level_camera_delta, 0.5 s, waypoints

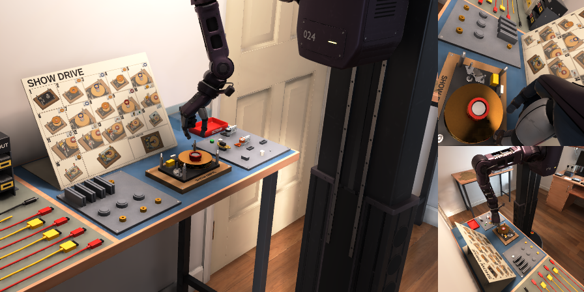R -30 655 1512, 14 99 -1, -94 13 -33, 15, tips 13 21 105, 13 59 105, 5 37 62, -8 34 55, -18 33 50. Base. Camera 754, 2 41 91, 100 -6 0

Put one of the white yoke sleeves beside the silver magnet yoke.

R551501606500487511495t500504499i500495499m500501499r500500499l501500500 B500500500
